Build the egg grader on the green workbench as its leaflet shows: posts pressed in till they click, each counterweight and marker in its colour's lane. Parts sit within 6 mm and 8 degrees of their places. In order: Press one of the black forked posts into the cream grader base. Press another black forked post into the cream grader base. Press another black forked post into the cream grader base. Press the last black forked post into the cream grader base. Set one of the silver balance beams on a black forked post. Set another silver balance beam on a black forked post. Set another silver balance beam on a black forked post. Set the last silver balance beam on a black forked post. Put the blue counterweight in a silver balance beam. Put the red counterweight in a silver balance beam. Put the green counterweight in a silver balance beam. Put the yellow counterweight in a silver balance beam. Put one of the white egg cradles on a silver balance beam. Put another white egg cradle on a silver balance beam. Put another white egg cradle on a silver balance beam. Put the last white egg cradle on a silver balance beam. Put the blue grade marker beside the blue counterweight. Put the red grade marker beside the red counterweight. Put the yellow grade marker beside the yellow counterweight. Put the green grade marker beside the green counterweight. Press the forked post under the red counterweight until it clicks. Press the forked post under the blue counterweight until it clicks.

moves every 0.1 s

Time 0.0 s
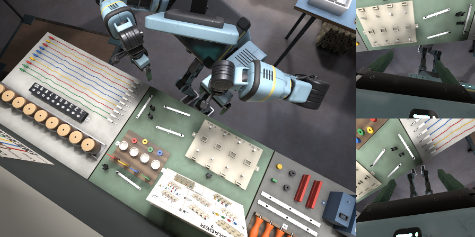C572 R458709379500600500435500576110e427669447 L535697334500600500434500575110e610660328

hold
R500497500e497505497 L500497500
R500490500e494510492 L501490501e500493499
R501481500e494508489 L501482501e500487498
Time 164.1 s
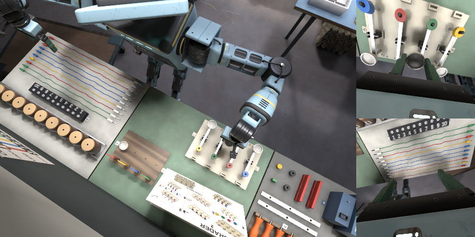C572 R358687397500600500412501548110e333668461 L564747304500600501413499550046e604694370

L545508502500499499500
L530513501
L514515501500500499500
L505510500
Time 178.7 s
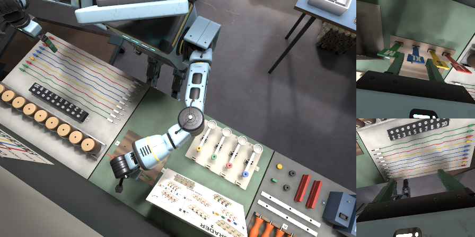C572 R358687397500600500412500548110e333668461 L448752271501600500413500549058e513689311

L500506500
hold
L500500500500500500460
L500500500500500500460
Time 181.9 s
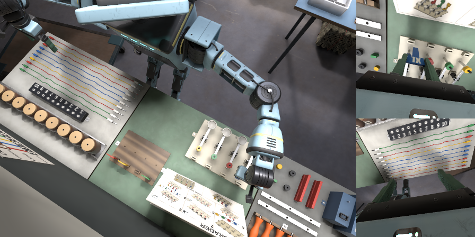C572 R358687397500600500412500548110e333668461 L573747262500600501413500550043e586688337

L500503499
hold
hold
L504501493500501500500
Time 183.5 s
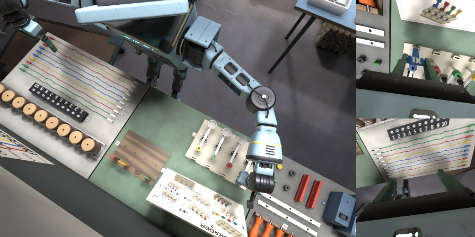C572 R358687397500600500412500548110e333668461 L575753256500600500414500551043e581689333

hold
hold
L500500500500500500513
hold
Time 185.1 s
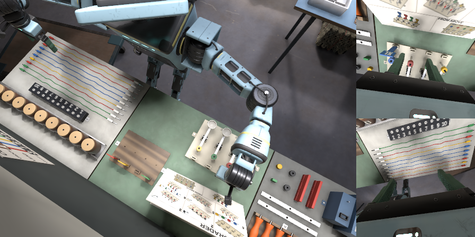C572 R357687397500600500412500548110e333668461 L548736261501600499414501551056e580685332

L442495511
L442497511
L442497512e479493485
L441498512e475491484
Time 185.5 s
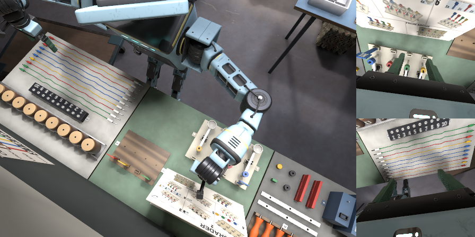C572 R358687397500600500412500548110e333668461 L523734267501600500414501551056e572683326

L441498512
L441500512501499501500
L441501512
L442500511e463494484
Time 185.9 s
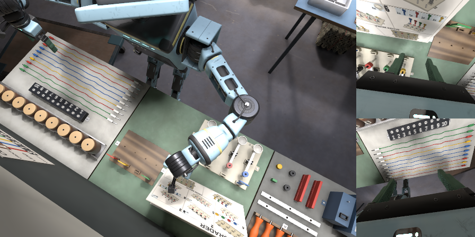C572 R358687397500600500412500548110e333667461 L497734272501600500413501550056e559681318

L442500512
L442500512
L441501512
L442503512e452497491
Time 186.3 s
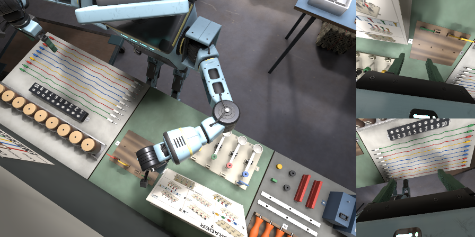C572 R358687397500600500412500548110e333668461 L472734277501600500413501550056e540679312

L442503512
L442503511
L442505512
L442507512e445503504
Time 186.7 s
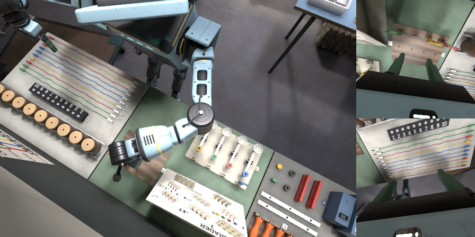C572 R358687397500600500412500548110e333668461 L447736282501600500413501550056e518680311

L444509511500499500500e446503509
L448511510
L455515510
L469517507
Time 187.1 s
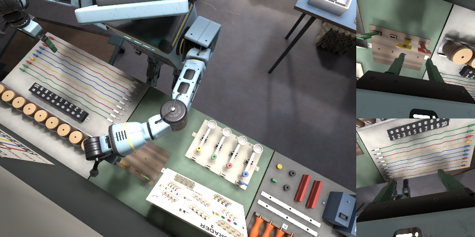C572 R357687397500600500412500548110e333668461 L427740286501600501413501549056e495683316

L482516503
L493510500
hold
hold
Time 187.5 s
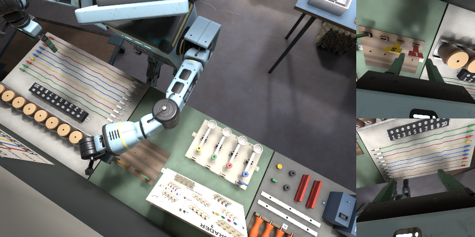C572 R358687397500600500412500548110e333668461 L419745288501600500413501549056e490686318

hold
L500509500
L500518501
L500520501
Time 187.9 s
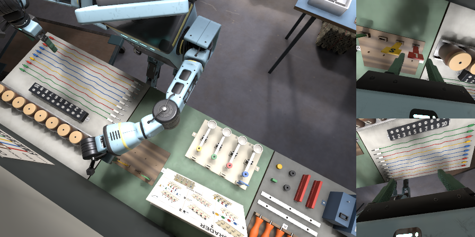C572 R358687397500600500412500548110e333668461 L420749288501600501413501549056e490688318

L500515500
L500510500
L500504500
L500502500
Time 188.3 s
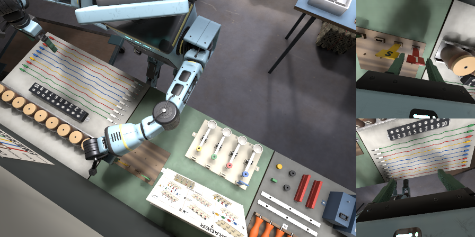C572 R358687397500600500412500548110e333668461 L419754288501600500413501549056e490690318

L500501500500500501460
L500500500500500501460
L500500500500500500460
L500500500500500500490
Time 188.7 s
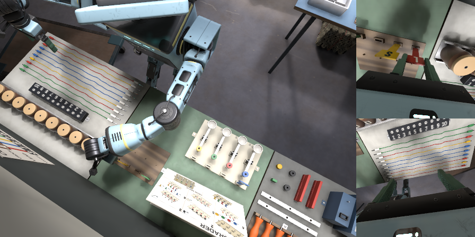C572 R358687397500600500412500548110e333668461 L420754288500600500413500549043e490691318

L500498500500500500490
L500487500500500500490e501490500
L503475500e505483498
L516470502e521481492
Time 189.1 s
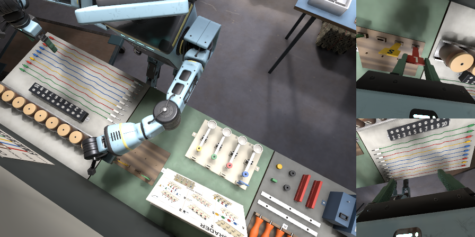C572 R357687397500600500412500548110e333668461 L419750288500600500413500550043e491687317

L532473505e538482487
L546479506e552484486
L555487507e560489488
L560493508e563494492
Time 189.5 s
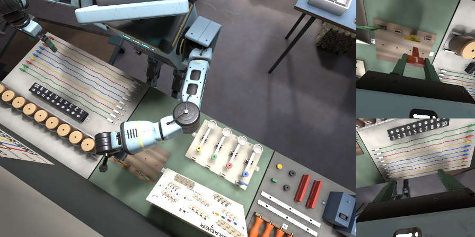C572 R358687397500600500412501548110e333668461 L438739290500600500413500549043e512680312

L561497508e563497497
L561498507e561498502
L561501506e558502506
L562500504e558502511
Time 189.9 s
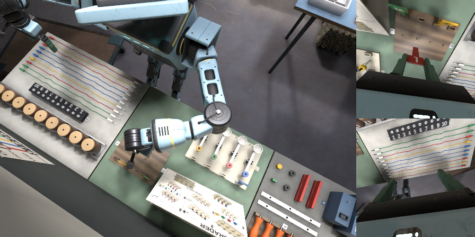C572 R358687397500600500412501548110e333668461 L461739293500600500413500549043e539679312

L562501501e556503515
L561500497e554503519
L561501495
L561500491
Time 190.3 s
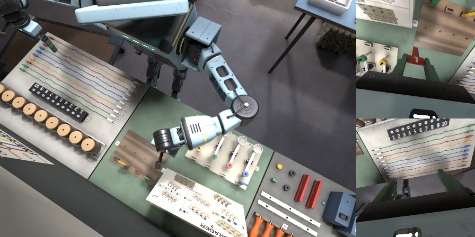C572 R358687397501600500412501548110e333668461 L491739292500600500413500550043e563681320

L560501488
L559501485500500499500
L559500483
L558500481
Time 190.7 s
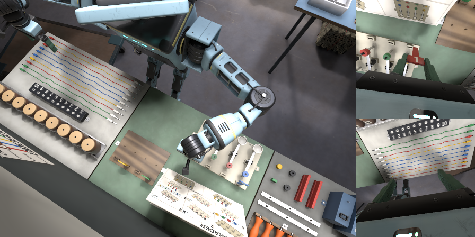C572 R358687397500600500412501548110e333668461 L517739286500600501413500550043e579685331

L557501479
L558503478
L556506478
L550510480
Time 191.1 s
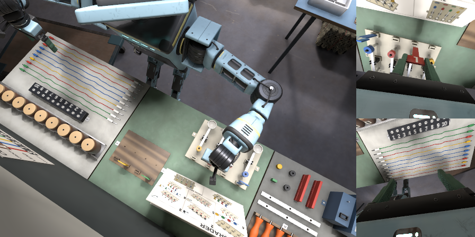C572 R358687397500600500412501548110e333668461 L538740278500600501413499550043e587687339

L543514483
L527517489
L513517495
L505511498
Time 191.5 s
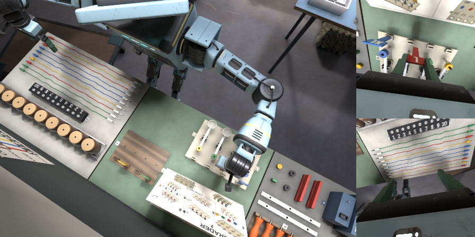C572 R358687397500600500412500548110e333668461 L554747272500600501413500550043e589689341

hold
L500500500500500499500
L499500501
hold
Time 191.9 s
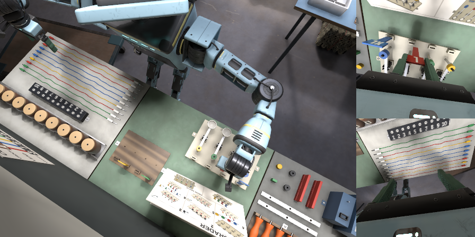C572 R358687397500600500412500548110e333668461 L555748272501600501413500550043e589689341

L500500499
L504501494
L508501489500501501500
L507502489
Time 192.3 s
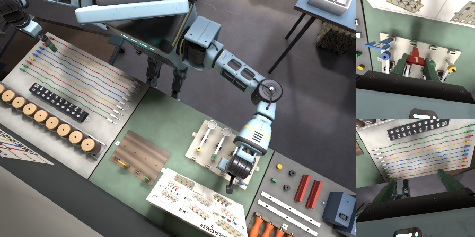C572 R358687397500600500412500548110e333668461 L555748270501600501413500550043e588689339

L505502492499500500500
L502503495
L500504497
L498504497
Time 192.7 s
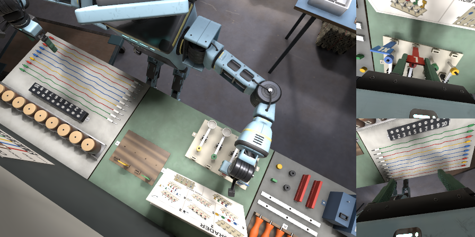C572 R358687397500600500412500548110e333668461 L557749267500600500413500550043e587689338

L497504495
L499508497
L500508501
L501508502
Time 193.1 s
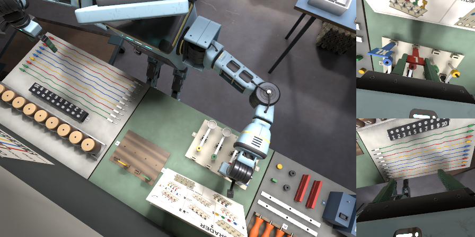C572 R357687397500600500412500548110e333668461 L557752267501600501413500550043e586690337

L501507501
hold
L500502500
hold
hold
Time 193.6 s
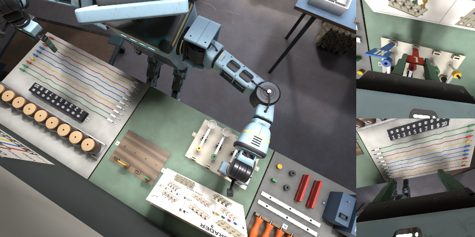C572 R357687397500600500412500548110e333668461 L557753267500600500414500550043e586690338

L500502500500500500513
hold
hold
hold
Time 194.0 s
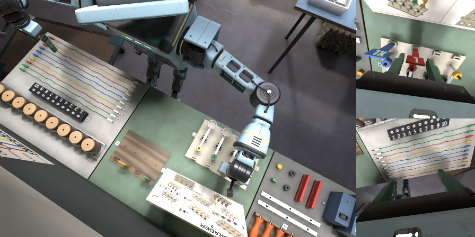C572 R358687397500600500412500548110e333668461 L557754267500600500414500550056e586690338

L500493500
L500481500
L494472501
L483470502
